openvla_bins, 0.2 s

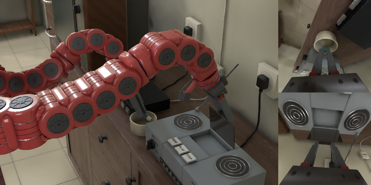R 241 58 1199, 44 65 62, -43 -45 78, 40. L 8 64 1398, 41 89 22, 46 -41 79, 13. Camera 839, -1 -86 -51

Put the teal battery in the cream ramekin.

128 128 128 128 128 128 120 128 139 135 128 128 128 34
